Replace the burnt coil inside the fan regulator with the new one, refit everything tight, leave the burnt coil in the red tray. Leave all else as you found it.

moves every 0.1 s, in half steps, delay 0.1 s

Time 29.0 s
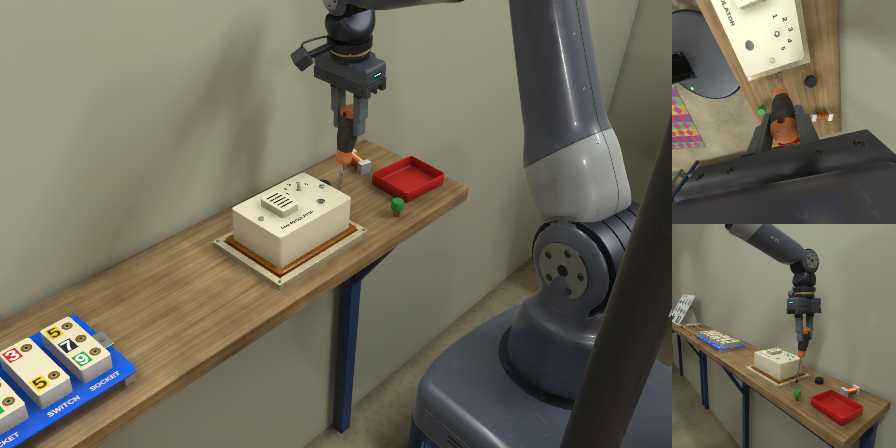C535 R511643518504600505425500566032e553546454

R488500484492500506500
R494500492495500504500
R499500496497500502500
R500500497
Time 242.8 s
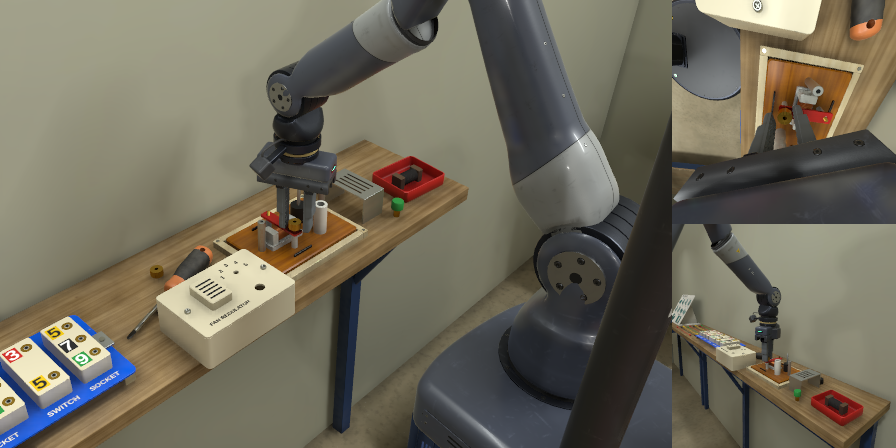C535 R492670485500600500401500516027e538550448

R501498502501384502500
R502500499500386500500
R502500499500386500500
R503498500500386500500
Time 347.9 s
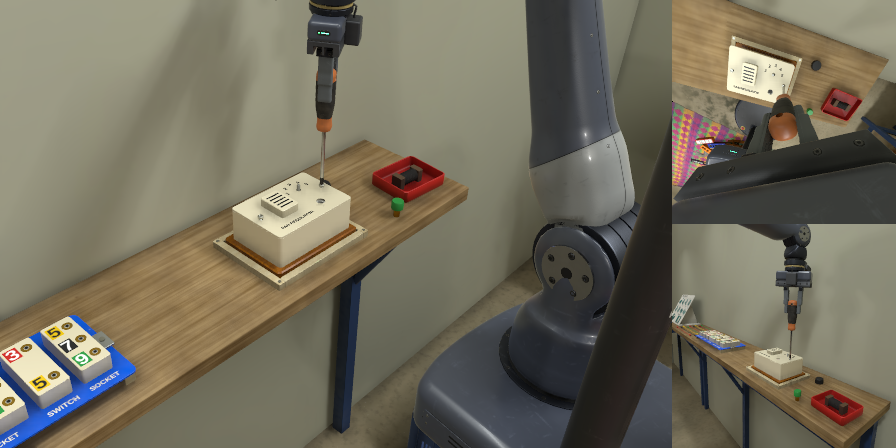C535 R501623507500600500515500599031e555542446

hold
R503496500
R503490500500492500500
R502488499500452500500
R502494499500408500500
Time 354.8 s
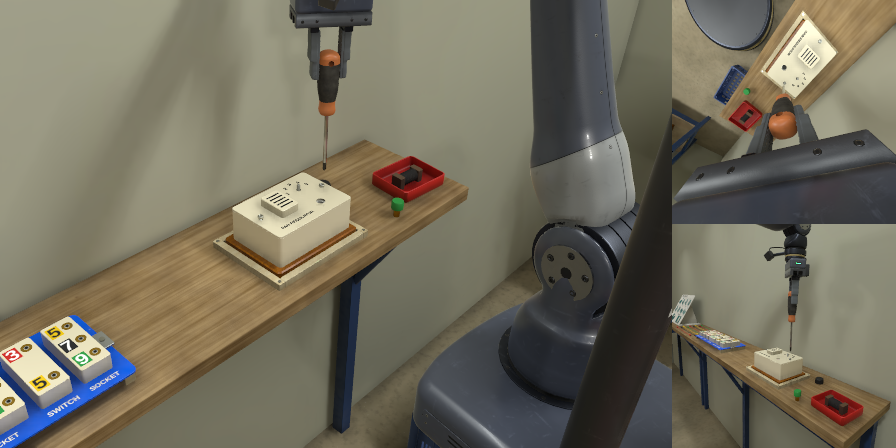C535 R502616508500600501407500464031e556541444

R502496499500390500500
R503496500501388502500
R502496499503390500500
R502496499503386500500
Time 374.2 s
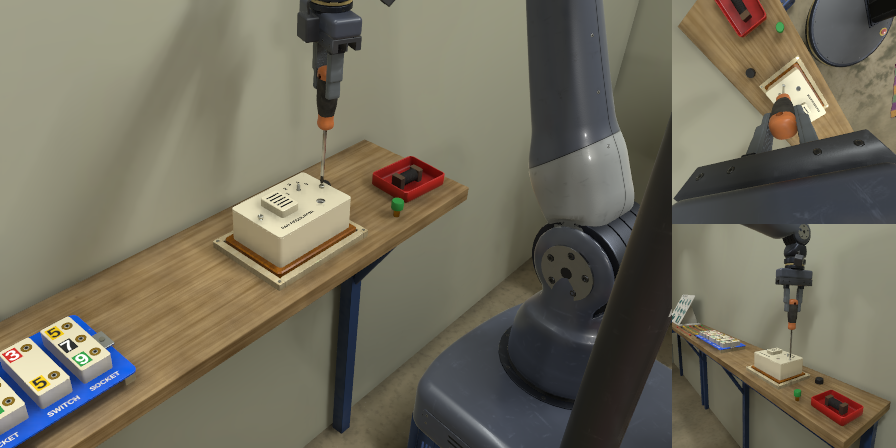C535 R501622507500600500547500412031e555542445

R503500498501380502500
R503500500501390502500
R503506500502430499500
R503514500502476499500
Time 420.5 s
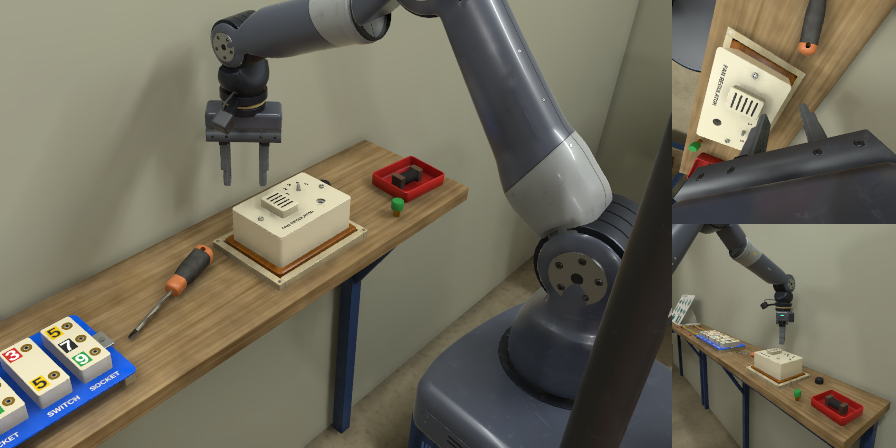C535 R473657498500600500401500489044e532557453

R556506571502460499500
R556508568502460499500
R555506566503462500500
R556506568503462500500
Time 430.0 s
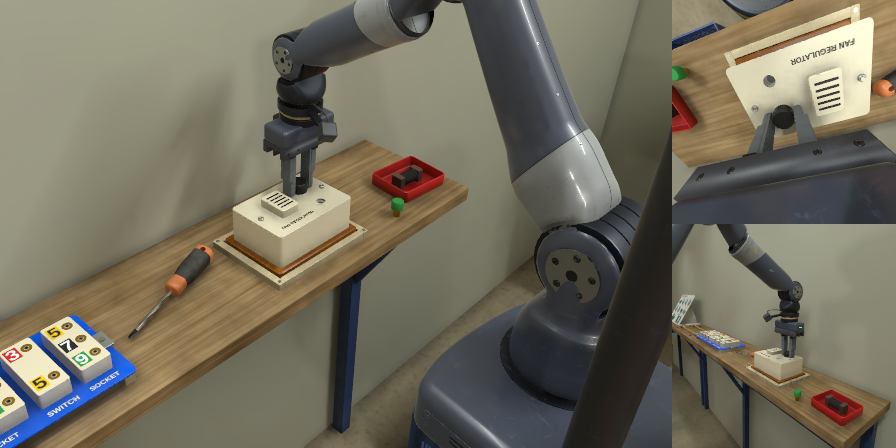C535 R491665504499600501433500426029e539554457

hold
hold
hold
hold
hold
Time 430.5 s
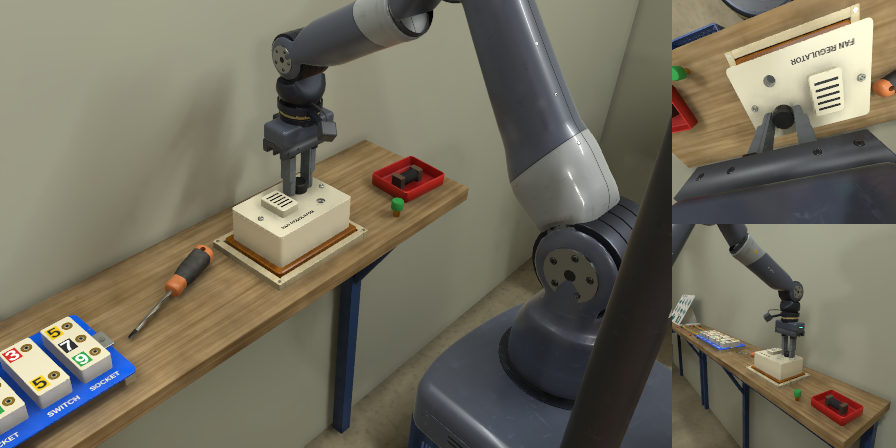C535 R491664505500600501433500426029e539554457

R504500499
R504498499
hold
hold
R504496499
hold
R504494499
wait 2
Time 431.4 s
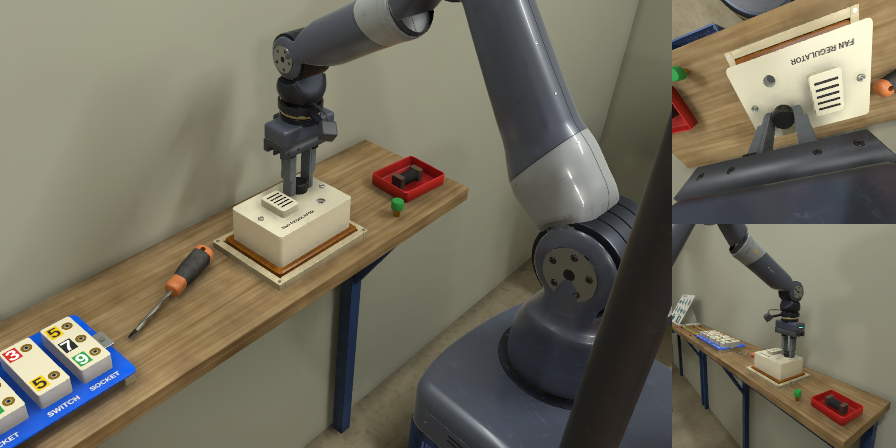C535 R491664505499600500433500426029e539554457

R502498499500500500500
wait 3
R503498500500500500515
R504496499
R504494499
hold
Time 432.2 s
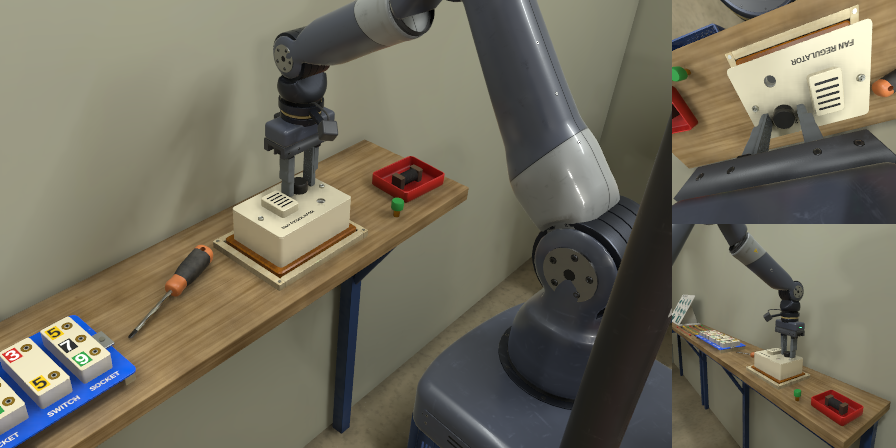C535 R492664505499600500433500426043e540554457

hold
hold
R502480499
R503462500500500500492
R511458501
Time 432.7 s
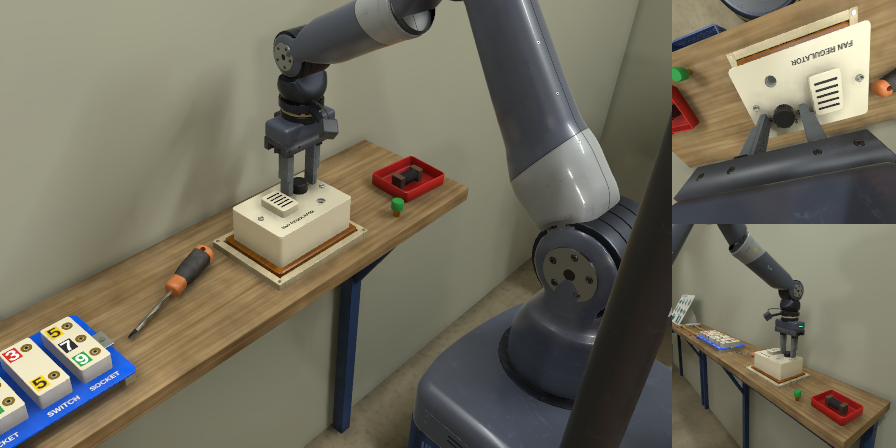C535 R492662505500600500433500426044e540553456

R524466504
R547480511
R568500518
R584514523499498498500
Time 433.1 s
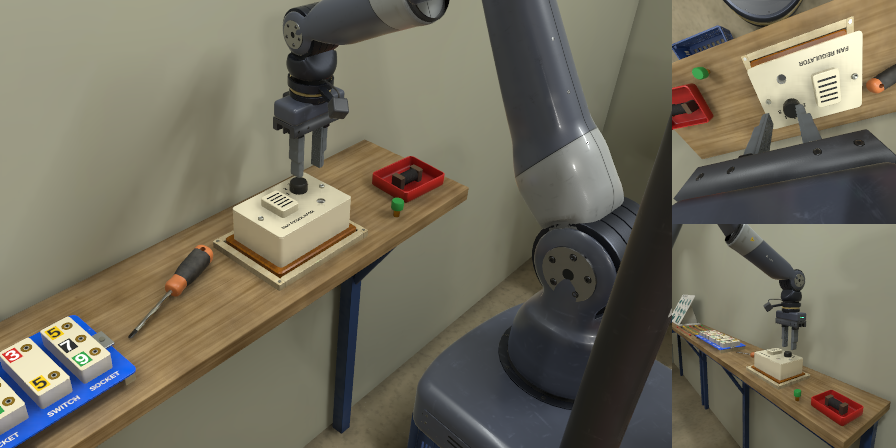C535 R497655506499600500433500426036e545549454

R593524524
R595532524
R594538526
R584538523
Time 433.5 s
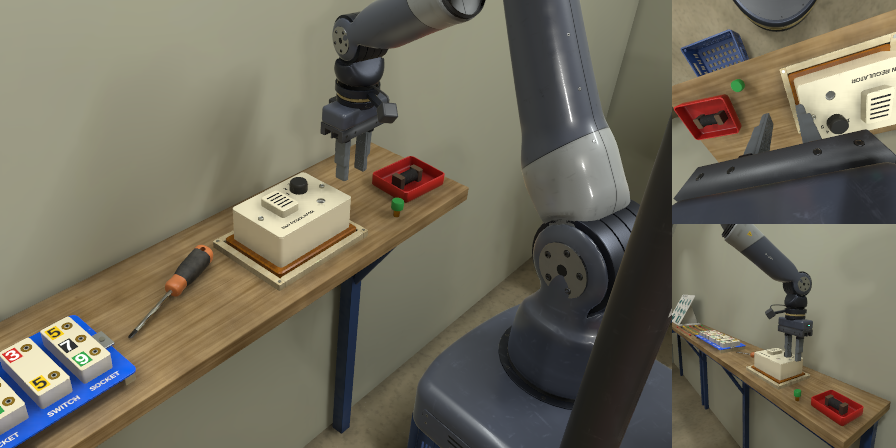C535 R516660511500600499433499425036e553548457

R573536519
R555528512
R537518509
R522510506
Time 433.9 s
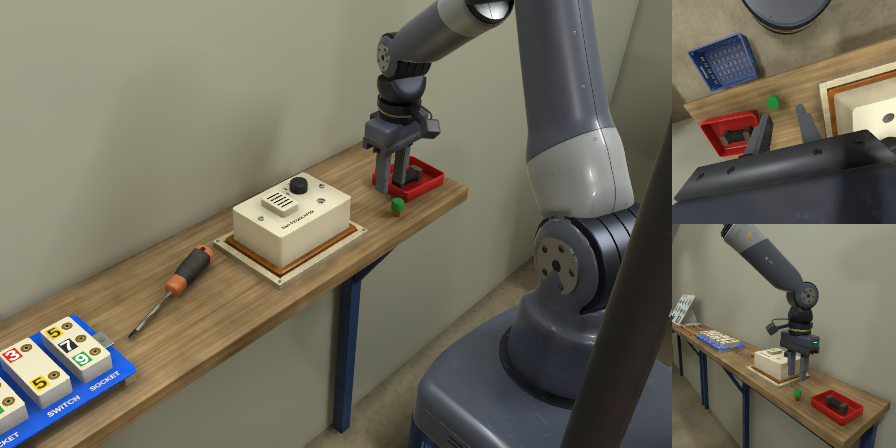C535 R531668515500600499434499425036e558549462

R512506503
R506502501
hold
hold
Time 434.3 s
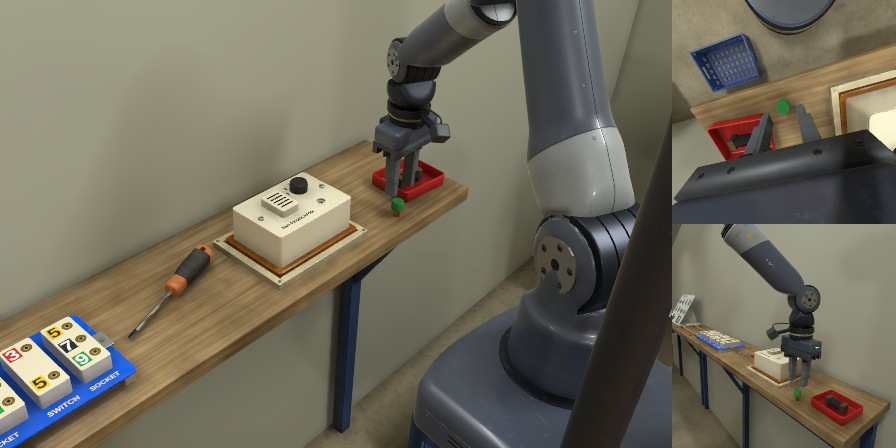C535 R534670516500600499434499425036e559549463

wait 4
R500512500
R500526500
R500534500
R501532502
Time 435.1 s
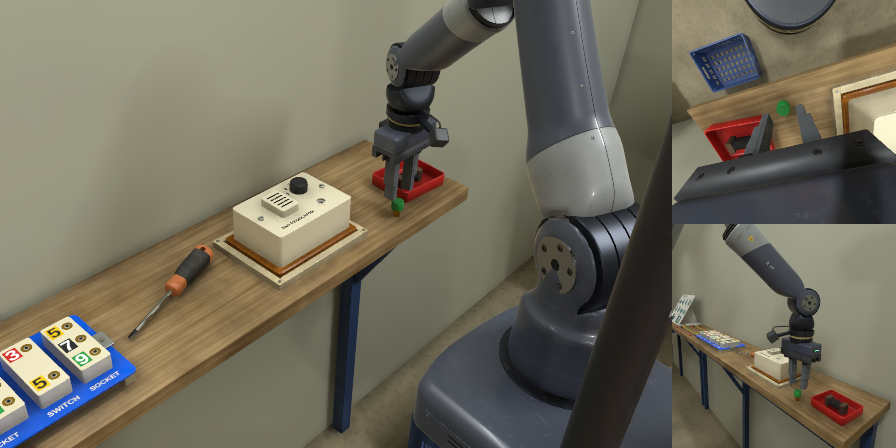C535 R534672516500600499434500425036e558551464

R501524502
R500514500
R502506499
hold
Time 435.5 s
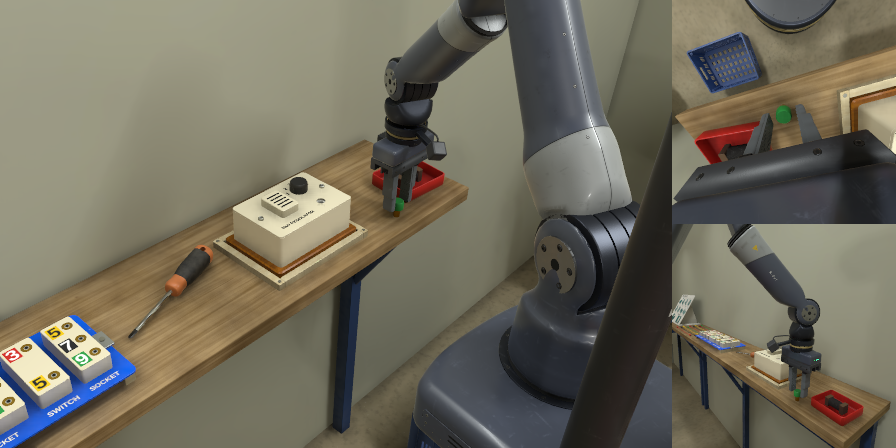C535 R534678516500600499434499425036e556553468

hold
R502498499503500500464
hold
R500500500500500500500
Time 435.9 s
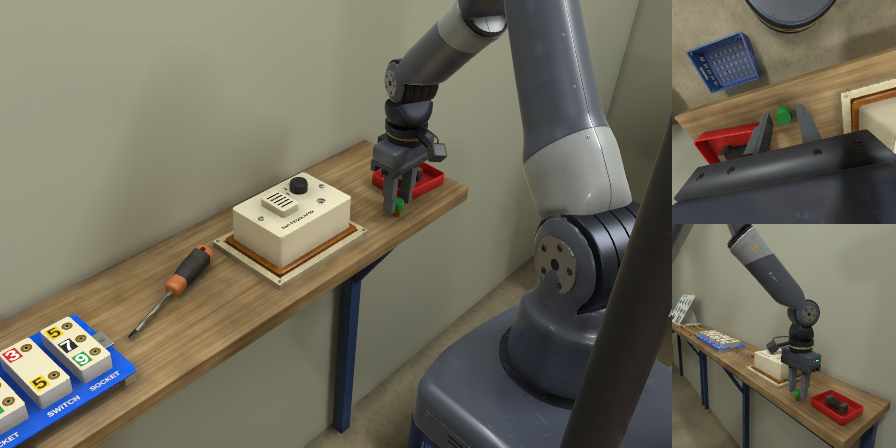C535 R534678516500600500434500425033e556553468

hold
hold
hold
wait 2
R498482497
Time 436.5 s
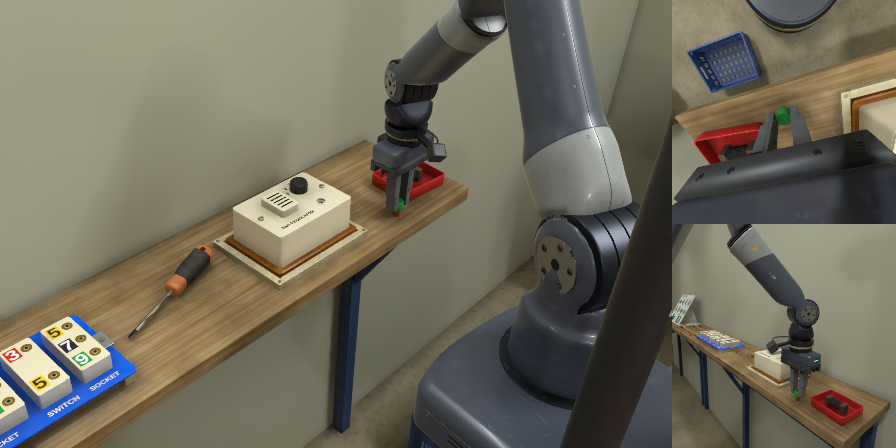C535 R534678516500600500434500425020e556553468

R491460492
R472442481
R454436470
R436434461
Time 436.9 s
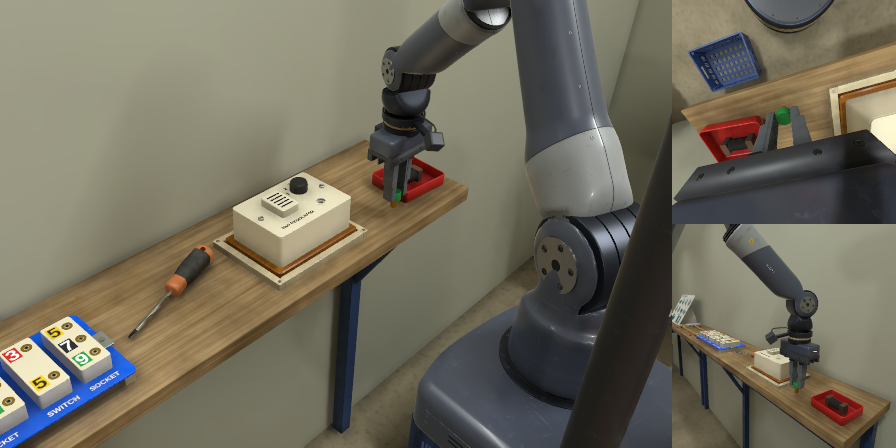C535 R531671514500600500433500425020e557550463

R431436457
R435446459
R440458463
R440480463
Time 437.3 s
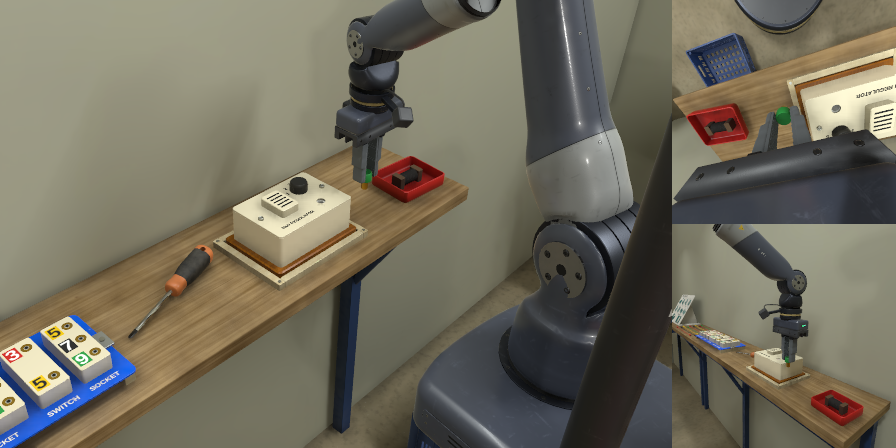C535 R517658506501600501433501425020e554545452

R438498463
R447510468
R461514477
R479510486
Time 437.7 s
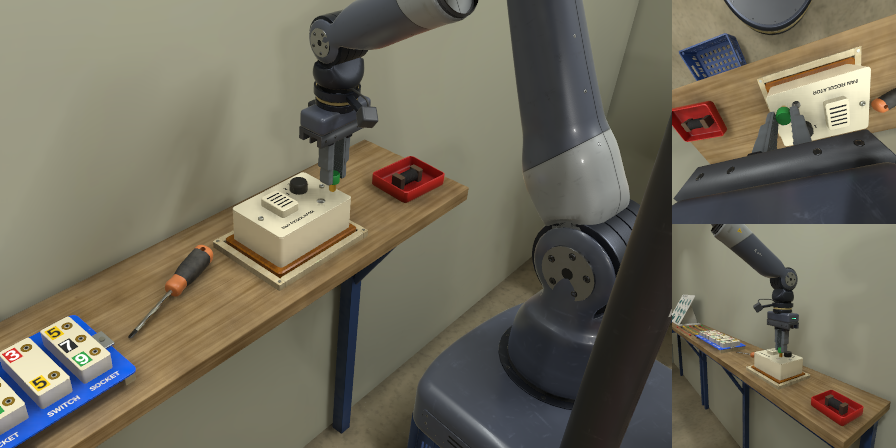C535 R504656499501600500433501425020e549545449

R491504495
R498502497
hold
R502500499
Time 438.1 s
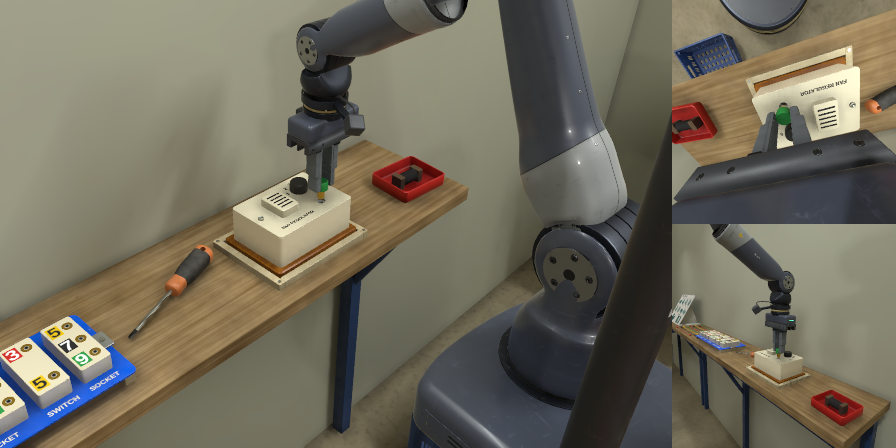C535 R501658497500600500433500425020e547546449

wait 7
R503498500
hold
hold
hold
R502500499
R503502498
R504504499
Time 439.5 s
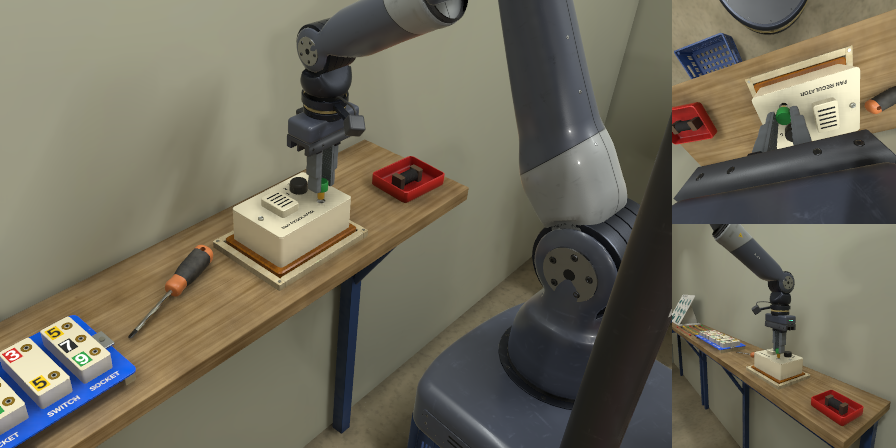C535 R501658497500600500433500425020e547546449

R503506500
R502510499
R502510499
R502508499
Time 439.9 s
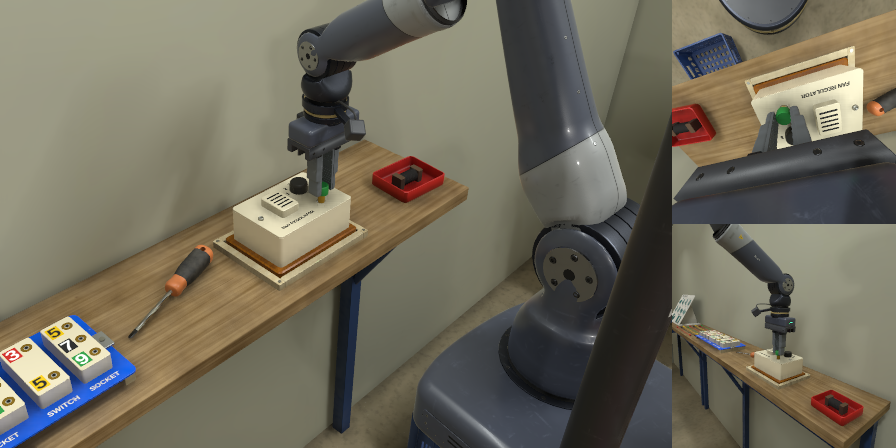C535 R501660497500600500433500425020e547547450

R503508500
R502510499
R503510500
R503510500
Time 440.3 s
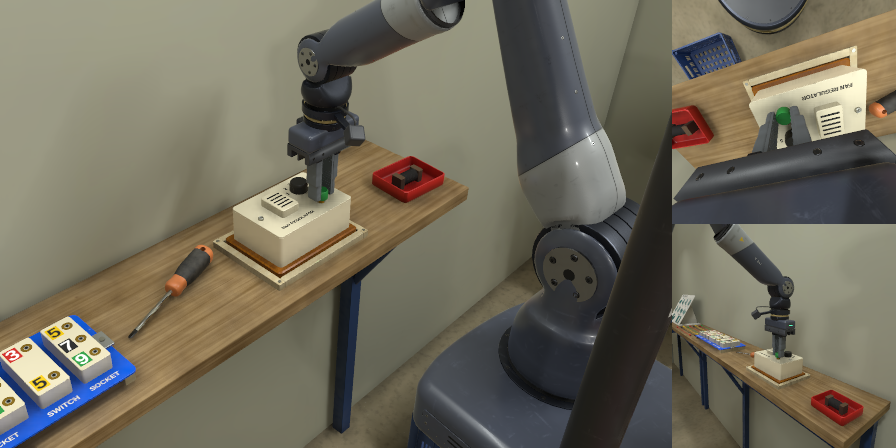C535 R501662497500600500433500425020e546547451

R503510500
R503508500
R503500500
hold
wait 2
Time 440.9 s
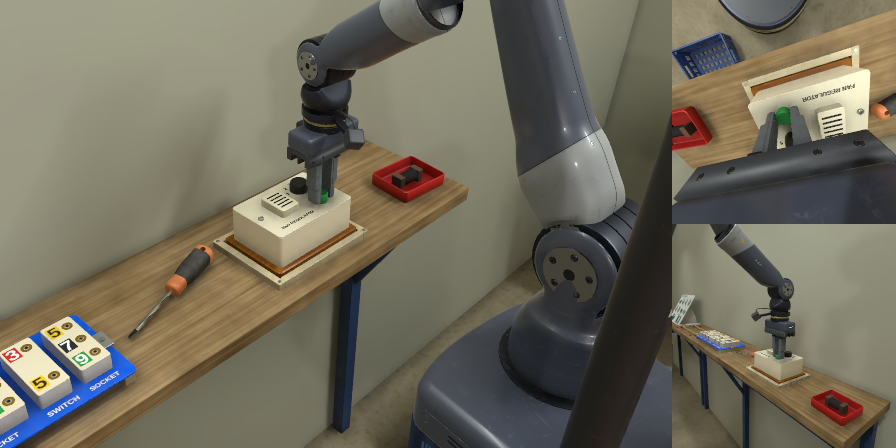C535 R501663497500600500433500425020e545548451

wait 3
R503504500
R503508500
R503514500
R503518500
R503522500
R503526500
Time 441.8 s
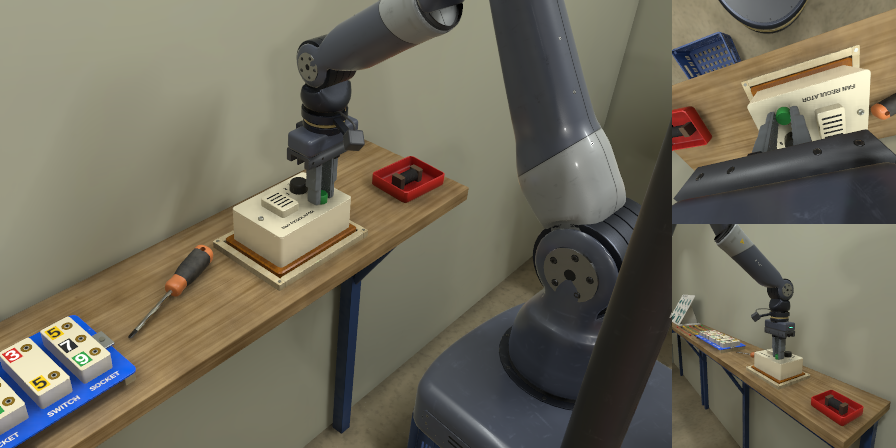C535 R501663497500600500434500425020e545548452

R503530500
R503536500
R503540500
R504542499
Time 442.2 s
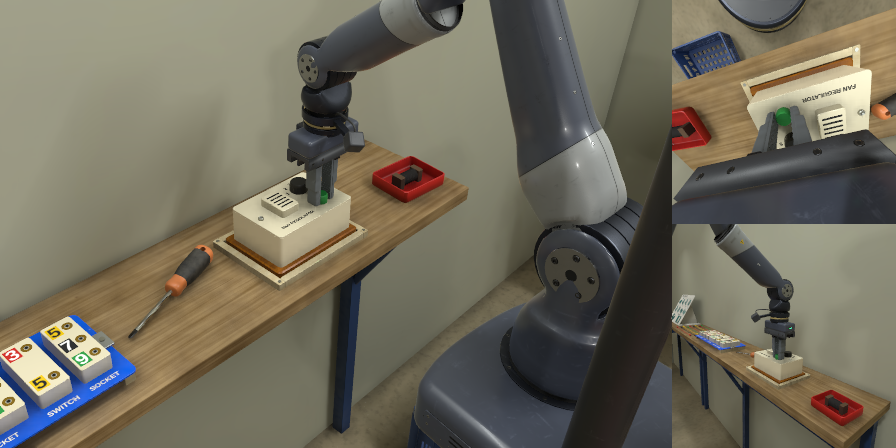C535 R501664497499600501433500425021e545548452

R500502503500500500500
R501502502
hold
hold
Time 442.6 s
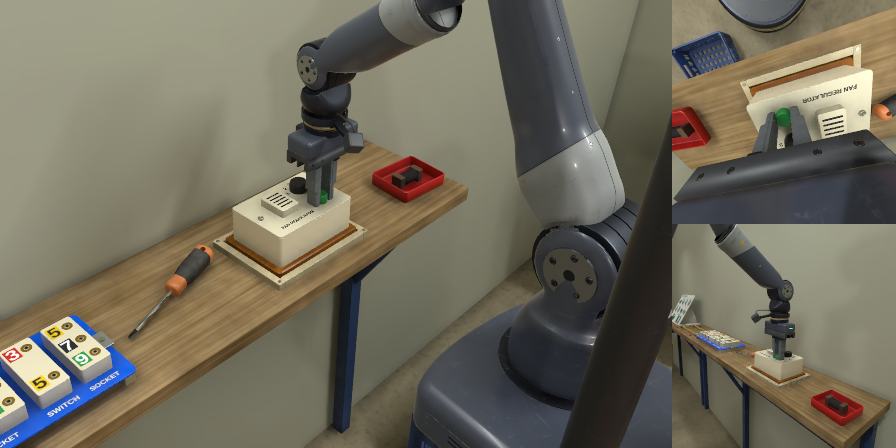C535 R501664497500600501434500425020e545548452

hold
hold
R504500499499500498500
hold
R504498499
hold
hold
R504496499
R504494499
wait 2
R503498500500500500500
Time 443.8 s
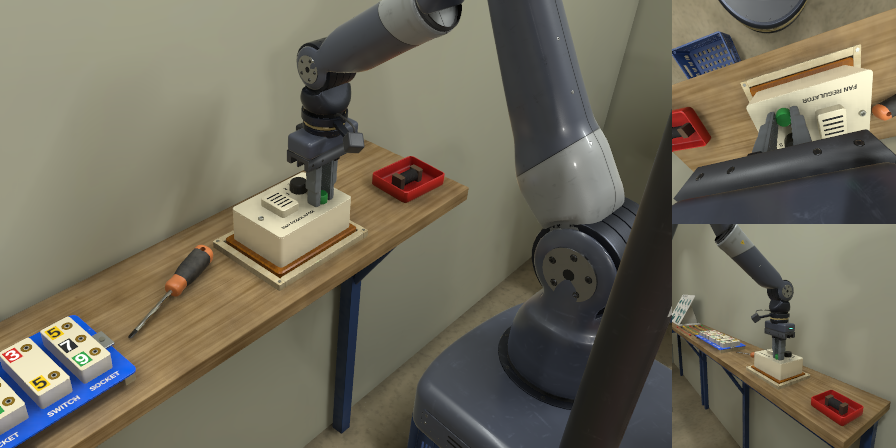C535 R501664497500600501434500425020e545548452

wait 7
R503498500500500500515
hold
R503496500
R503494500497500500500
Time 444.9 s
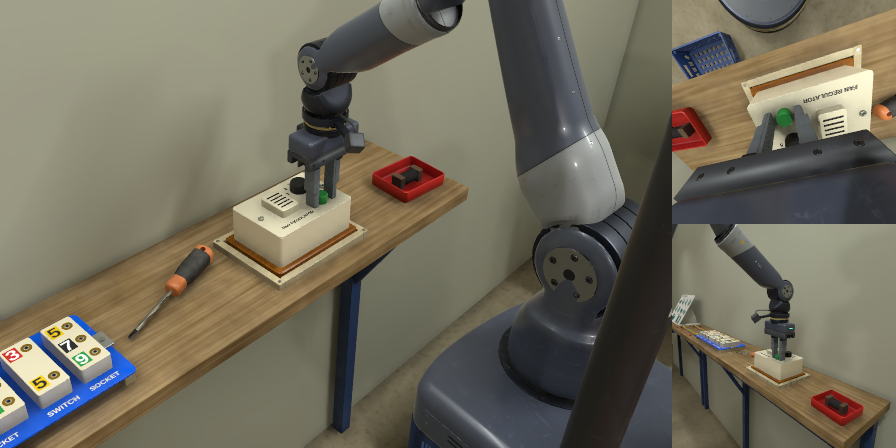C535 R501664497500600501433500425034e545548452

hold
R502498499500500500500
R502500499
hold
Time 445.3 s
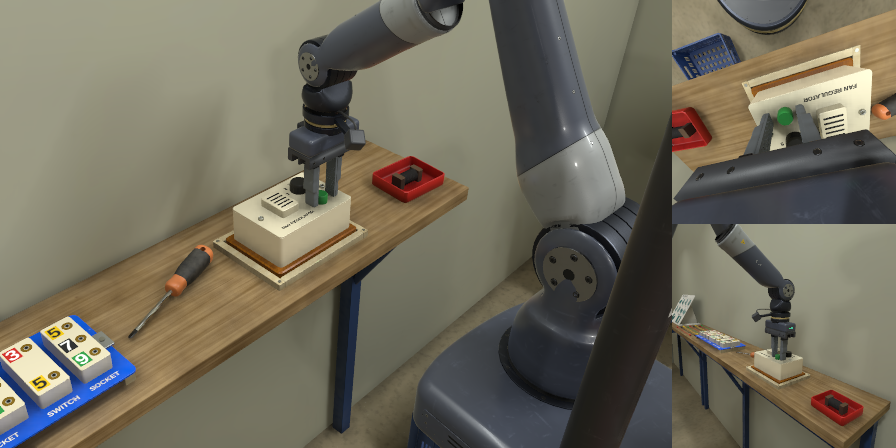C535 R501664497500600500433500425035e545548452

hold
R502496499
R502478499
R502458499500500500515
R507434492
